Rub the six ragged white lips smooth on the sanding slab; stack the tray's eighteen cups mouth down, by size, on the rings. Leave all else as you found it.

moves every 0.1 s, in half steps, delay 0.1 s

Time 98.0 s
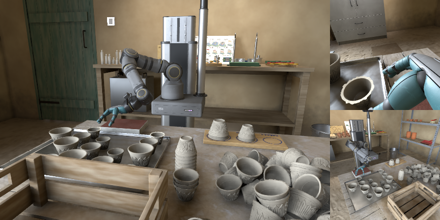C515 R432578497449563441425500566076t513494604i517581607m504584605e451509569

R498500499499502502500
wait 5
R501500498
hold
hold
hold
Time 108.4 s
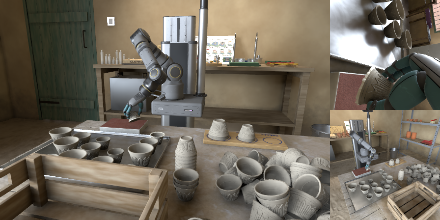C515 R464573507476589538420504441039t512512604i517565606m503562605e468484565

R497544552555468552500
R497546538540476540500
R498542526525486526500
R499534515513492515500
hold
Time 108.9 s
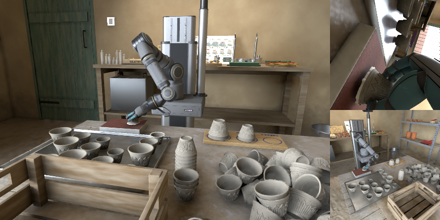C515 R462580517441557557432503427039t513512604i517565606m503562605e472491550

hold
hold
hold
R488504521
R472502538
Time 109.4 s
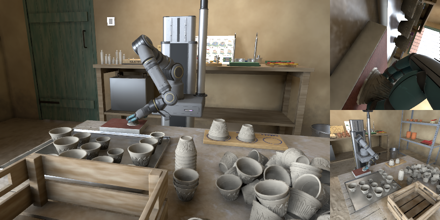C515 R462582518438553557433502425039t512512604i516565606m503561605e472493547

R445502549e480478546
R422502542e474478552
R409502522e475484550
R408502501e480492537
R430504479
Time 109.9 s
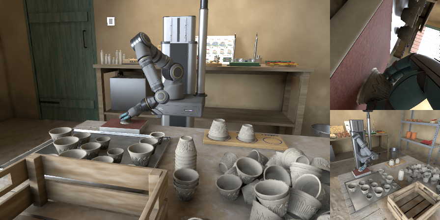C515 R450582525438554557433502425039t512512604i517565606m503561605e469490554

R460504460
R501504449
R537502447t500516498i501492498m501497499
R572502458e513522460
R590502475
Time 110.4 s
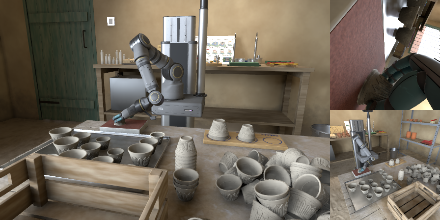C515 R447582517438553558433502426039t512511604i517565605m503561605e468491553

R589504501
R573504523
R537504543
R501504552
R459504551t500513498i501489499m500494499
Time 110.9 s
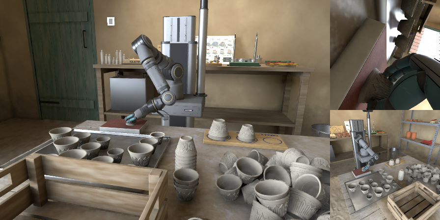C515 R460582519437553557434502425039t512513605i517566605m503562605e472493548

R428504542e478478549
R411504523e476484548
R407504503e476494539
R428502478
R457504461t502516498i500492499m500498499
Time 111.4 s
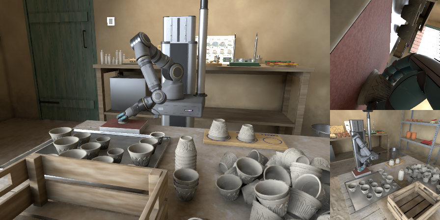C515 R447582524438554557433502426039t511511605i518564605m503560605e469489555

R501504449
R539504448
R572504458e513522460
R590502475
R589502501
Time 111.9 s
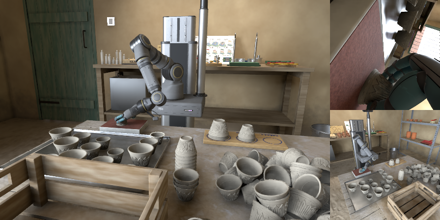C515 R450582516438553557433502426039t512512605i517565605m502561605e469492552

R575502519
R548504524
hold
hold
Ri501489499m501495499
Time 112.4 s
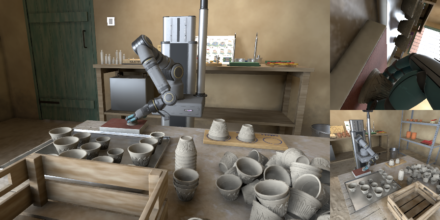C515 R461582518438553557433502426039t512513605i517566605m502562605e472493548

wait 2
R522484491501494498500
R548466479502484496500e517480502
R589450459501468498500e533474492
R621444444501456498500e547476481
R645448431500446500500e561482467
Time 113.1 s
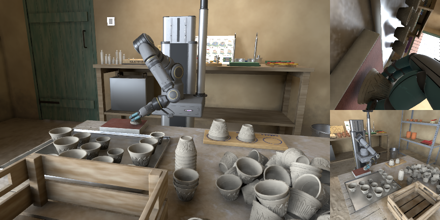C515 R468578515434554553439503421039t512513605i518566606m503562605e474491547

R659452427500440500500e566490461
R664458425500438500500e570496458
R668462427500436500500e569500460
R669466429500436500500e570504463
R669468434500436500500e570506466
